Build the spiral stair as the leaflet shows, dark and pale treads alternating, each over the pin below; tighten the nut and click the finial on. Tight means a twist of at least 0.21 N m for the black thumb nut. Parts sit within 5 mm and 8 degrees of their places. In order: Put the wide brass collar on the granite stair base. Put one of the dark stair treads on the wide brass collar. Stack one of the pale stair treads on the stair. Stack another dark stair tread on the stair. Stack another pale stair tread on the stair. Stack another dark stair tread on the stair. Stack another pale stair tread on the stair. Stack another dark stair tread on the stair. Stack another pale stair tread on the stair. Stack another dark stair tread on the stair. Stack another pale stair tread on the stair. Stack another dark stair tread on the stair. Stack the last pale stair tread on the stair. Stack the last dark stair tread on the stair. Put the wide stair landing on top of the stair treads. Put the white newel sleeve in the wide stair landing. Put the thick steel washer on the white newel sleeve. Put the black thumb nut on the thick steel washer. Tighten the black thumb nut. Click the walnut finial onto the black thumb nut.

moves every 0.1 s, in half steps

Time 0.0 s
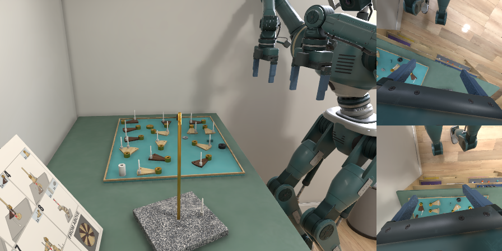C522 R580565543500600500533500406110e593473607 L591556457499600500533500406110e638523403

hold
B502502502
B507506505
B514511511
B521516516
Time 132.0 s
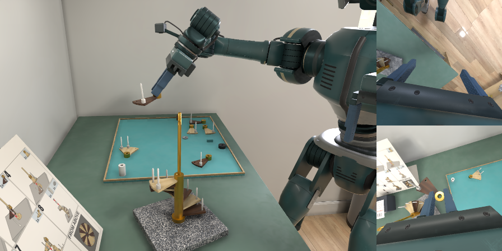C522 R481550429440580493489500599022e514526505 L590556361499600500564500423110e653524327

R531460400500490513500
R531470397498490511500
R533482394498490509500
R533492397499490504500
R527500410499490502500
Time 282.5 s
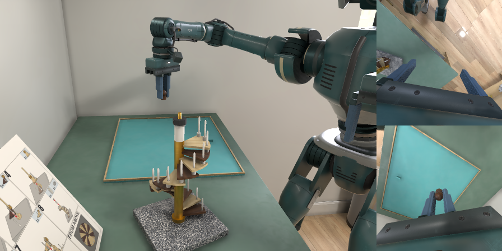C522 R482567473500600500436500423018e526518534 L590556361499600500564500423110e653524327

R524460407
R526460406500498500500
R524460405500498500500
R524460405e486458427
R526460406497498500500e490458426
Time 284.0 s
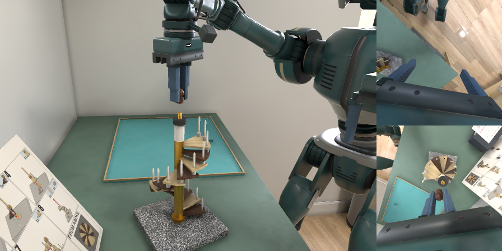C522 R498546396500600501440501420018e525500465 L590556361499600500564500423110e653524327

R499502489
hold
hold
R500502497
R501504493
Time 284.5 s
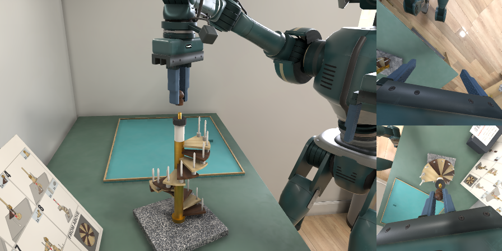C522 R498546394500600500441500420018e525501463 L590556361499600500564500423110e653524327

R502506491
R501508493
R500510497
R500510500
R500510500
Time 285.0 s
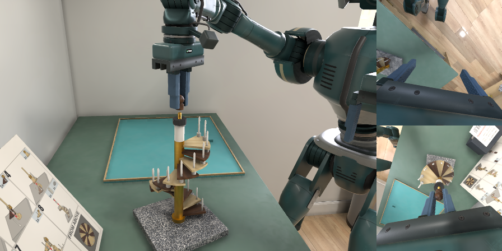C522 R498549393500600500441500420018e525502462 L590556361499600500564500423110e653524327

R500510500
R499510502
R499510502
R500514500
R500516500
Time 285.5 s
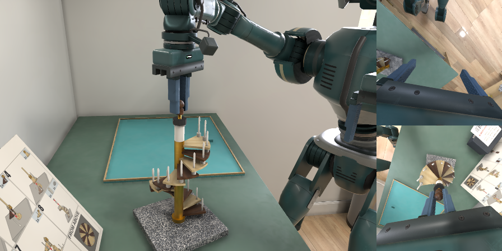C522 R498552393500600500441500420018e525503462 L590556361499600500564500423110e653524327

R500512500
R500508500
hold
R499508502
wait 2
R499502502
R499496502
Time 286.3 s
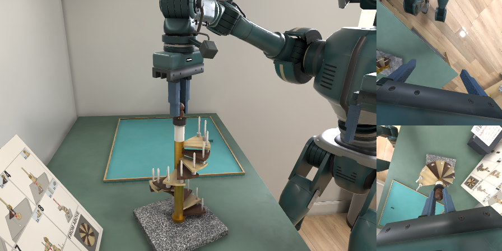C522 R498552393500600500441500420018e524503462 L591556361499600500564500423110e653524327

hold
hold
R499494502499500502515
R499494502500500500512
hold
hold
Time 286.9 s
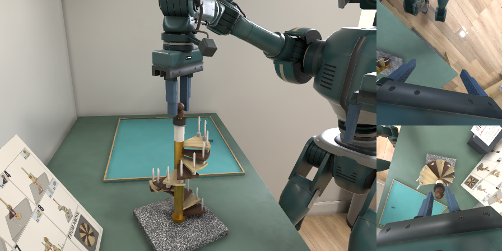C522 R498552393500600500441500420030e525503462 L590556361499600500564500423110e653524327

R501502498
hold
hold
R493478508
R487456518
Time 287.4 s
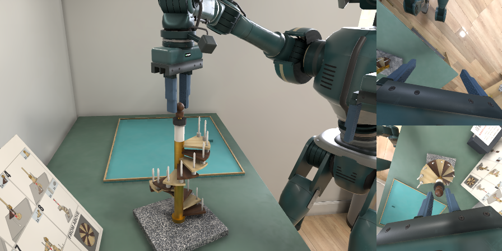C522 R497549394500600500441500420030e525503463 L590556361499600500564500423110e653524327

R500444537
R521448552
R540460561
R553474561e496470578
R548484552
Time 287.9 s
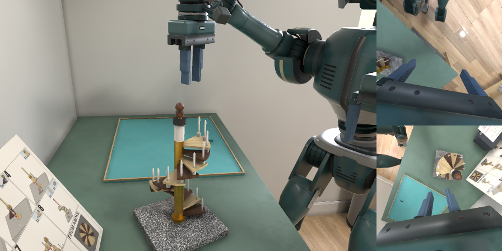C522 R506538408500600500441500419030e524495478 L590556361499600500564501423110e653524327

R536490538
R521496521
hold
hold
hold
